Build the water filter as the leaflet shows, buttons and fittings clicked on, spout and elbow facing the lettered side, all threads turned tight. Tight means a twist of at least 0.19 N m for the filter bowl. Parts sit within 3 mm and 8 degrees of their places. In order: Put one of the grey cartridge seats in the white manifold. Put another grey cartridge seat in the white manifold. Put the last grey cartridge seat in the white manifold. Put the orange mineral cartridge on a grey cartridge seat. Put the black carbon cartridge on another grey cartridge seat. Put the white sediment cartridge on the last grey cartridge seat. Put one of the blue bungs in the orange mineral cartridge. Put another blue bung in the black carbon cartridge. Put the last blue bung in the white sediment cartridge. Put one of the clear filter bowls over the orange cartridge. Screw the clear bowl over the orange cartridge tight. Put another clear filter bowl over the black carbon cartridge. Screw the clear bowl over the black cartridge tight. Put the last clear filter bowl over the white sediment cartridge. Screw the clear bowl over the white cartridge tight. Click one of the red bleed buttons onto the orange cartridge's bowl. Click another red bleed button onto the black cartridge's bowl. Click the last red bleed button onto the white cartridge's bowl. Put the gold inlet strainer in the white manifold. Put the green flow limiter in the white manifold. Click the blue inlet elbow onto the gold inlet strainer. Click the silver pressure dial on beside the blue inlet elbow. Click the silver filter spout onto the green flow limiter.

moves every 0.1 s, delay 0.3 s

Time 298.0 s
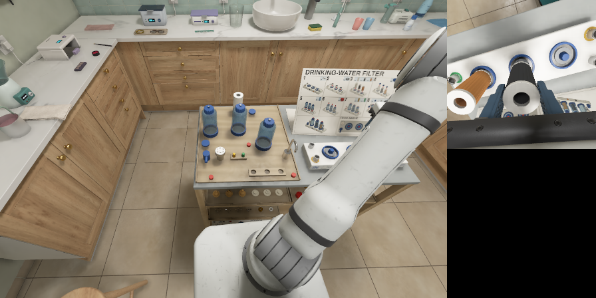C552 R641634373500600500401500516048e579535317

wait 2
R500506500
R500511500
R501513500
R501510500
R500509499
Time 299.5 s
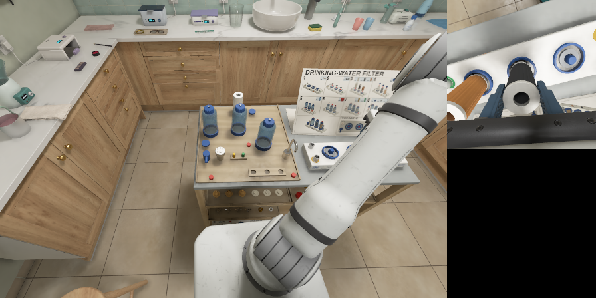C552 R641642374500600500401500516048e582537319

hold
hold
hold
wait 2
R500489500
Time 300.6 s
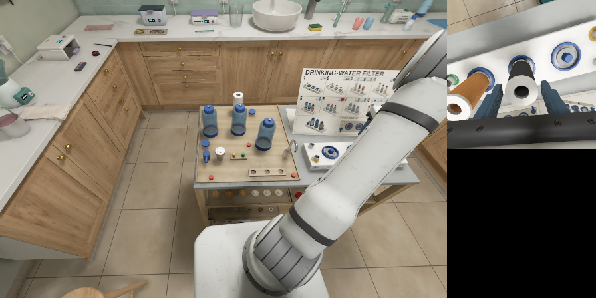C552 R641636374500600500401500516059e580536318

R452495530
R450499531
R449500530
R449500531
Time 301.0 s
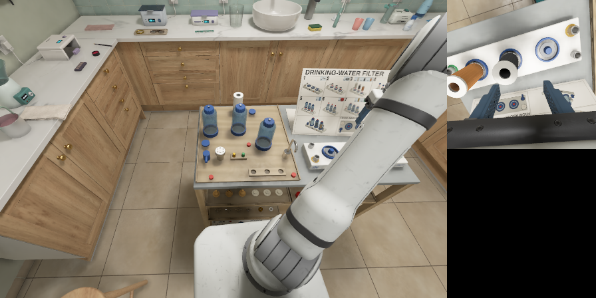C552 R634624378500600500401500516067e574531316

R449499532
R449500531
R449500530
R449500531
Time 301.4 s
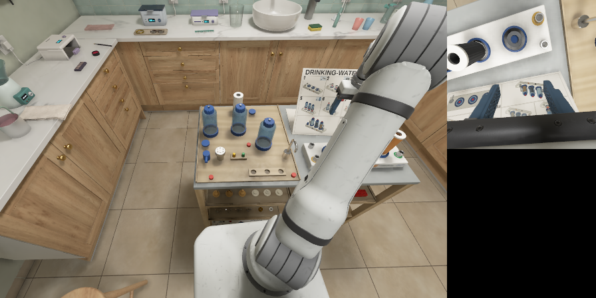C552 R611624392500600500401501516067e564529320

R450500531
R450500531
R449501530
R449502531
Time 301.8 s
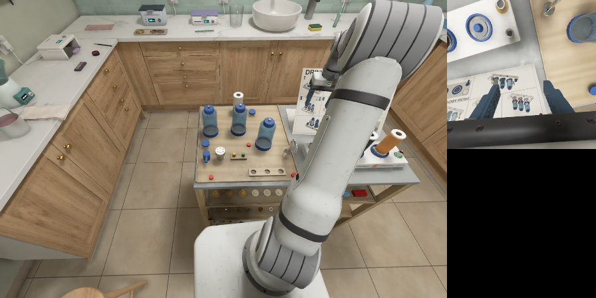C552 R590624405500600500401500516067e556529326

R449504531
R450505531
R450507530
R450508530
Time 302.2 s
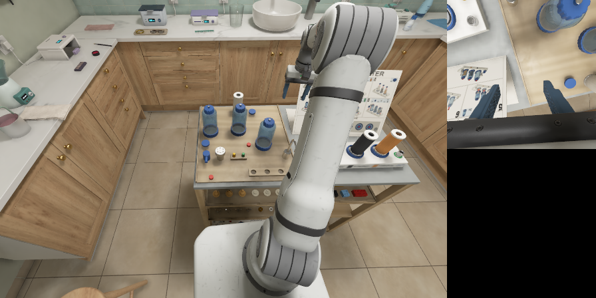C552 R573624416500600500401500516067e548532333

R450509531
R450509531
R450510531
R450510530
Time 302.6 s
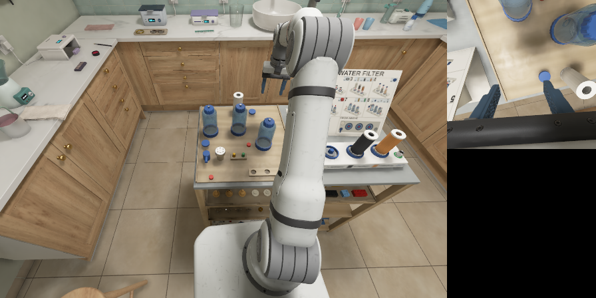C552 R550628430500600500401500516067e540539341

R451510529
R455510527
R468512519
R482514511
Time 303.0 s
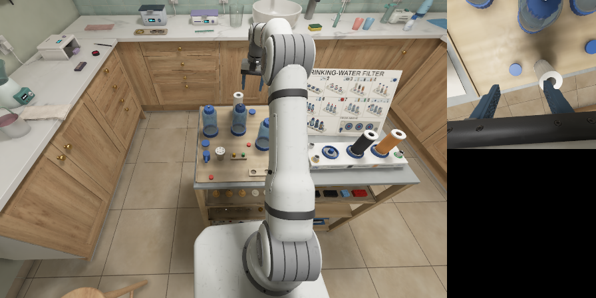C552 R530632443500600500401500516067e531549351

R493509504
hold
R500500500
hold
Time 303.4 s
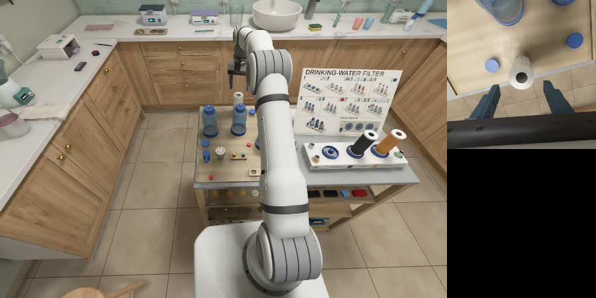C552 R518637450500600500401500516067e525560358

hold
R501509497
R501519495
R501526496
R500527498
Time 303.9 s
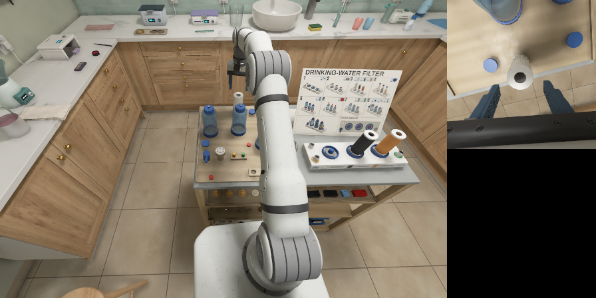C552 R518637450500600500401500516067e524561359

R500525499
R500521500
R500512500
hold
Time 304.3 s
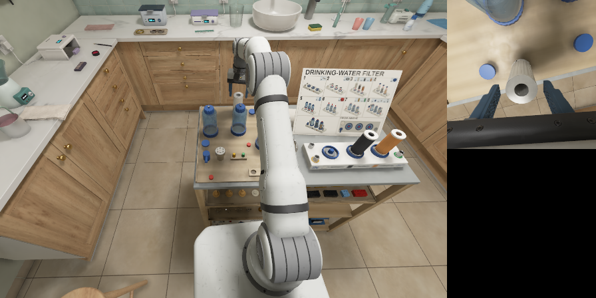C552 R518648449500600500401500516067e524562359

hold
R500499500500500500473
R500500500
hold
hold
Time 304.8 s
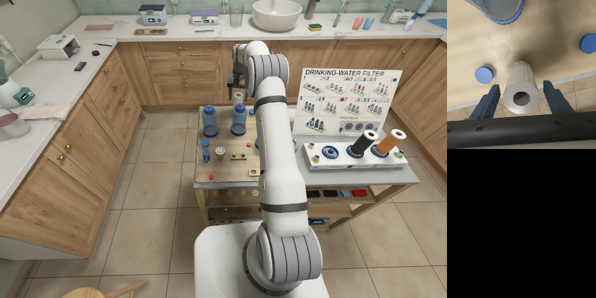C552 R518652449500600500401500516067e524564361

hold
hold
hold
hold
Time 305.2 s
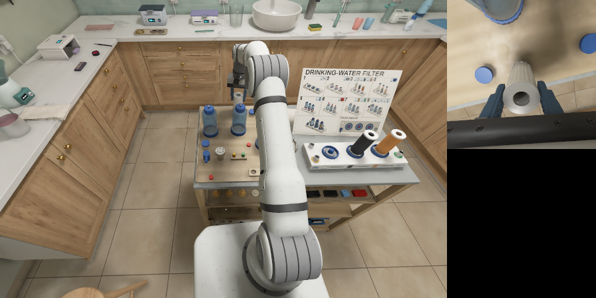C552 R518652449500600500401500516049e524564361

R502490498500500500490
R506479495
R517469486
R529466478
R538467471
R541471468
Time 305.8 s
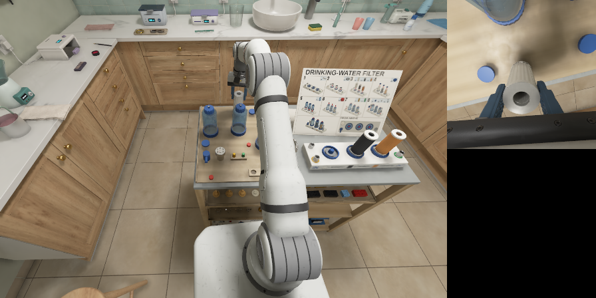C553 R518650448500600500401500516048e525562359

R543480465
R546489464
R548495463
R548498463
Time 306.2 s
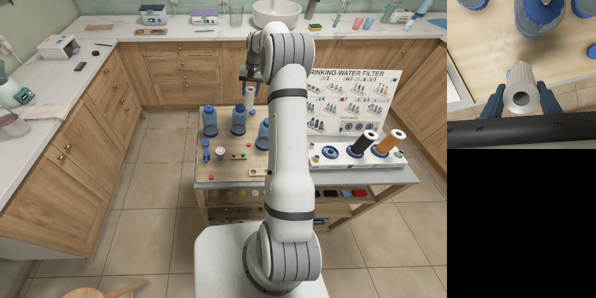C552 R532636438500600501401500516048e532547349

R548499463
R548500463
R548500463
R547500463
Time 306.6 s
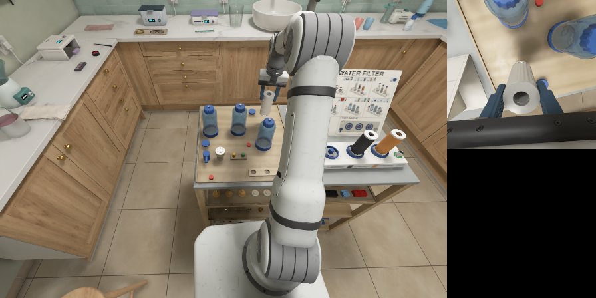C552 R549633425500600500401500516048e540536338

R547499463
R548499463
R548499463
R547499463
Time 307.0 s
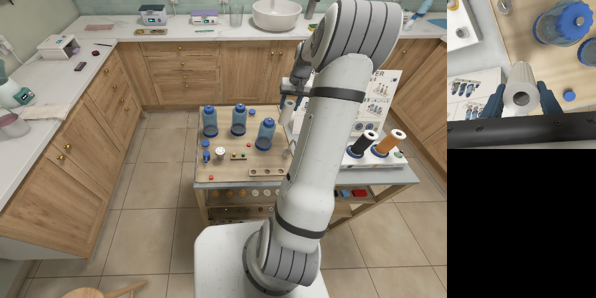C552 R570633407500600500401500516048e548530329

R547500463
R547500463
R547500465
R543500467
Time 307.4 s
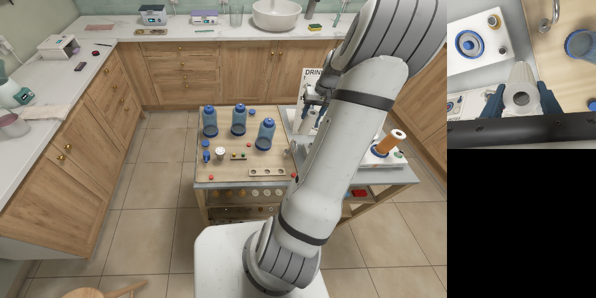C552 R589633392500600500401500516048e555526321

R533501474
R522502482
R511501492
R504500498
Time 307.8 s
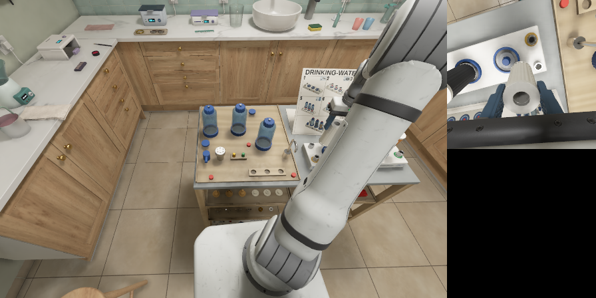C552 R608633378499600500401499516048e562525314

hold
R500500500
hold
hold
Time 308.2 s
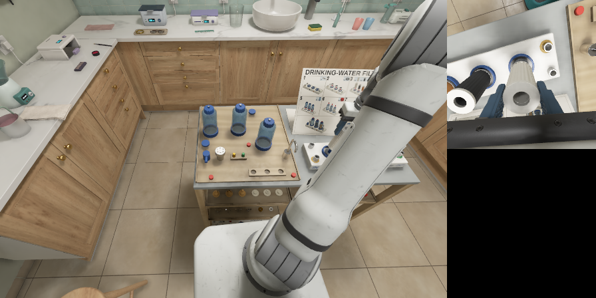C552 R614634373500600500401500516048e564525312

R500506500
R500512500
R500514500
R500511500
R500509500
R500509500
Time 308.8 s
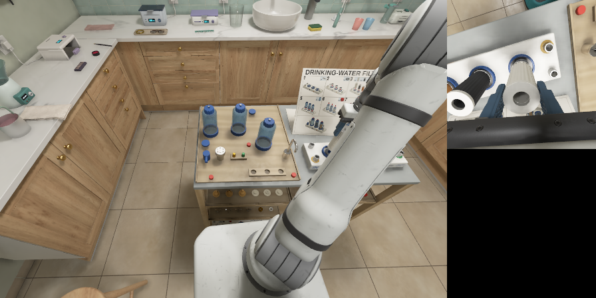C552 R614636373500600500401500516048e565525313

R500509500
R500508500
R500505500
R500502500
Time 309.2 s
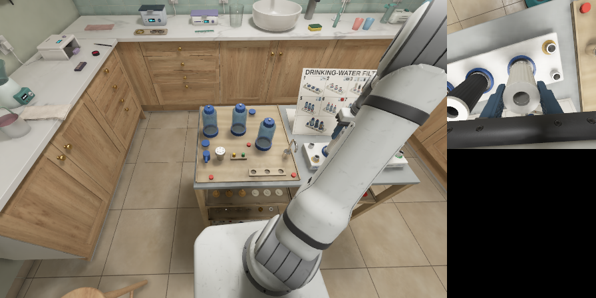C552 R614640373500600500401500516048e566527315

hold
hold
R500501500
R500500500500500500511
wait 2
R500499500
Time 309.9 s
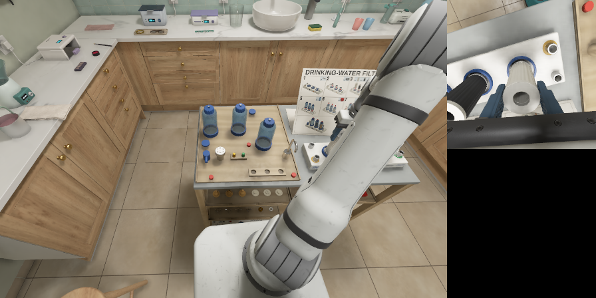C552 R614642373500600500401500516048e567527316

hold
hold
hold
R500490500
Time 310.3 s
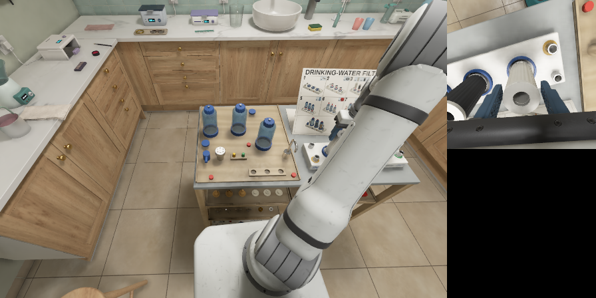C552 R614642373500600500401500516059e567527316

R500478500500500500495
R498463501
R494458505
R480470518
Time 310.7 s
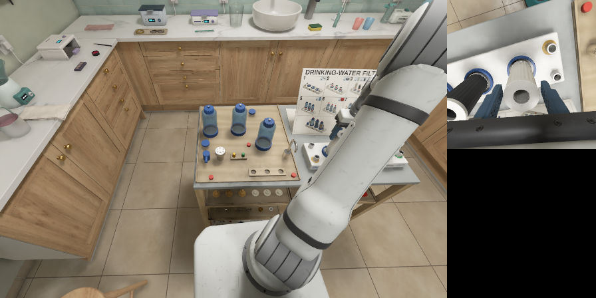C552 R614640373500600500401500516059e566527315

R466488531
R457501539
R456503540
R457506538
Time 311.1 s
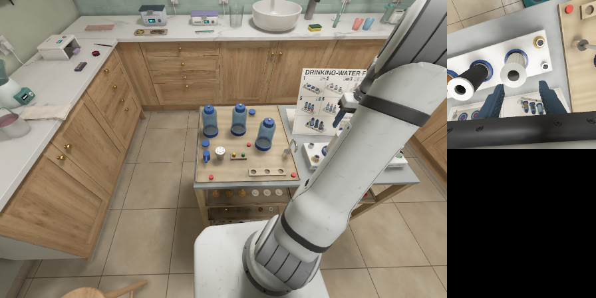C552 R609626378500600500401500516054e561523312

R458509538
R459516537
R459519537
R460522536
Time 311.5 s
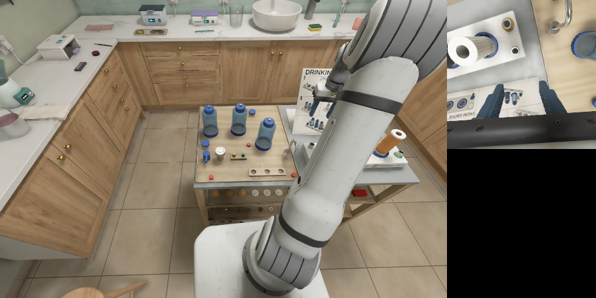C552 R592628394500600499401500516054e556525319

R460523536
R461524536
R461523536
R461523535
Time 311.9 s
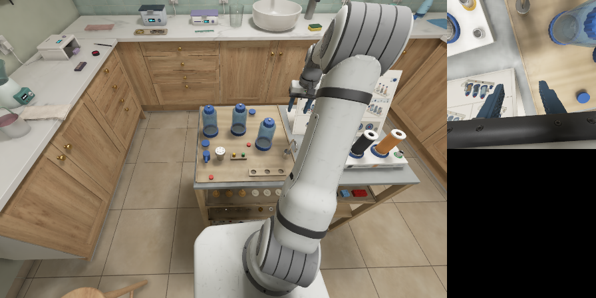C552 R575636409500600499401500516054e551531330

R461523535
R461524535
R461524536
R462523534
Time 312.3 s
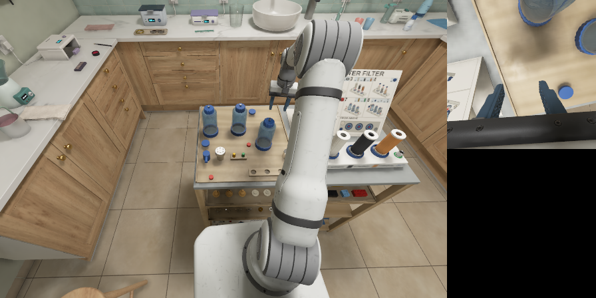C552 R560645423500600499401500516054e545540342

R465521531
R473516525
R481512517
R491506508
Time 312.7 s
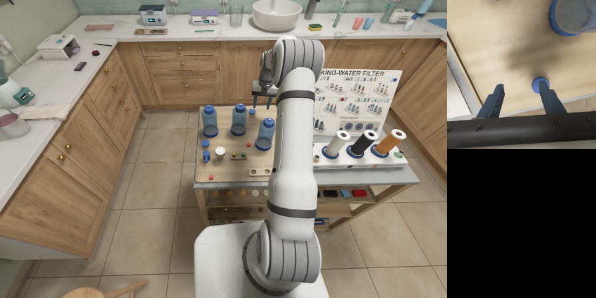C552 R544655438500600499401500516054e538553354

hold
hold
hold
hold
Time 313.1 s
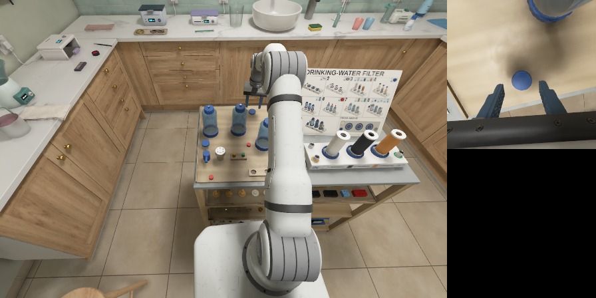C552 R537659444500600500401500516054e534561359

R500509501
R500518502
R500523501
R500519500
R500512499
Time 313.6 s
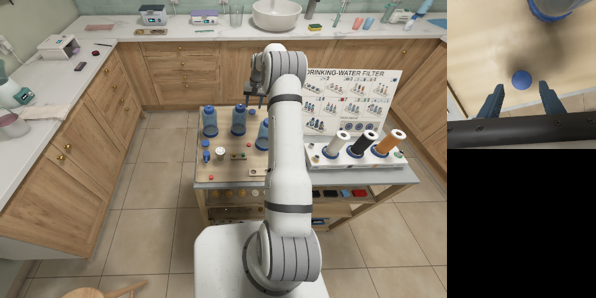C552 R537660444500600500401500516054e534562360

hold
R500500500
R500499500500500500475
hold
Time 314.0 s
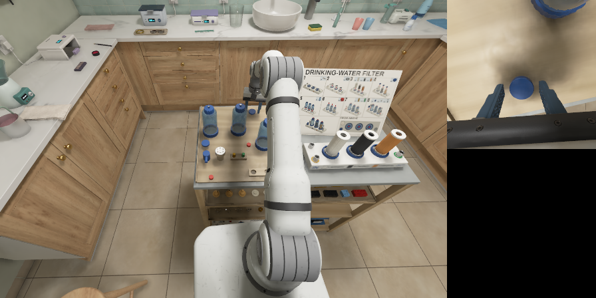C552 R537668444500600500401500516054e534566362

hold
hold
hold
hold
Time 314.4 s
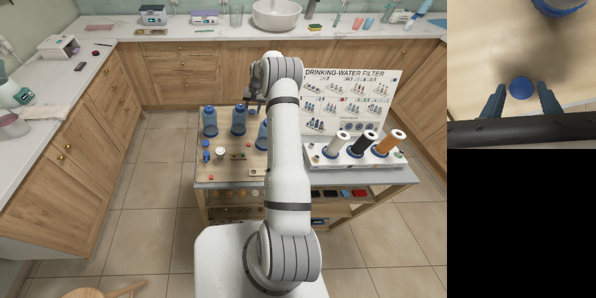C552 R537668444500600500401500516044e534566362

hold
R500500500500500500491
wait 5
R500489499
R502477498
R513466493
R526463486
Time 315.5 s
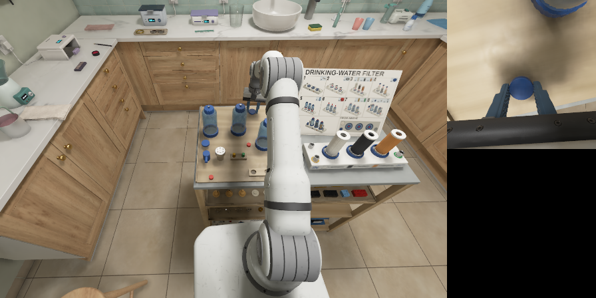C552 R537668444500600500401500516036e534566362

R536461481
R540461479
R541462478
R542463478
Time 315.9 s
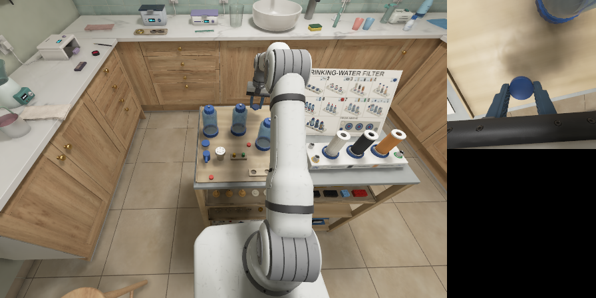C552 R542657442500600500401500516036e537558357

R543464477
R544466477
R546471475
R548475475
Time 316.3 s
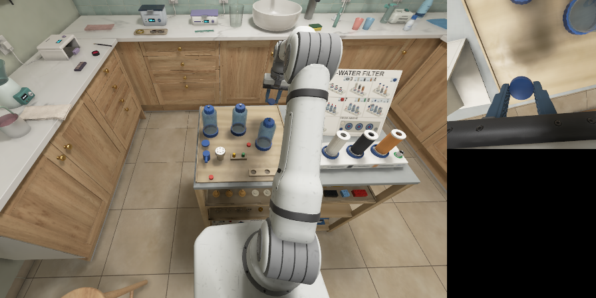C552 R559642433500600500401500516036e544546348

R550481474
R552486473
R553493472
R553496472
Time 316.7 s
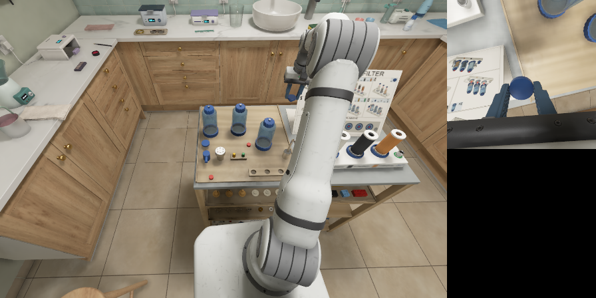C552 R577629423500600500401500516036e551539339

R553499472
R553499473
R553500472
R553500472
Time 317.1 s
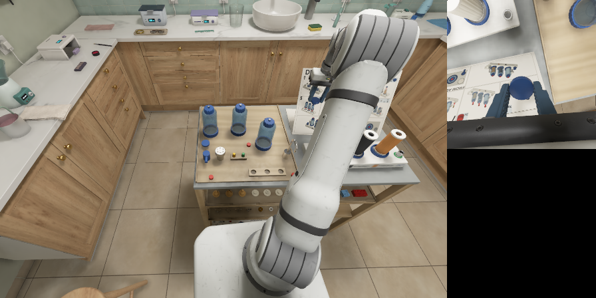C552 R598626412500600500401500516036e560536333

R553500472
R553500472
R553500472
R553500472
